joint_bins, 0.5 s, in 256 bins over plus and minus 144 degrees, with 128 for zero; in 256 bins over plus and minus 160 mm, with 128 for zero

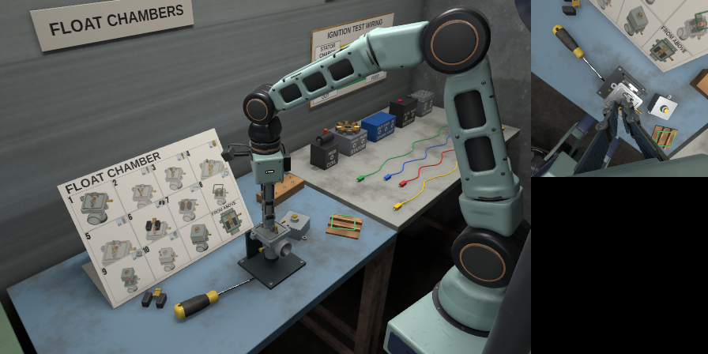R joints -11 16 19 104 -6 61 -32, 431 203 151, 0 -1 -100, 90 -44 0, 9. Torso joints 284. Base. Camera -198 622 719, 71 -47 -52, -56 -82 -3

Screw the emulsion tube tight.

122 128 121 128 130 128 171 0 128 128 128 128
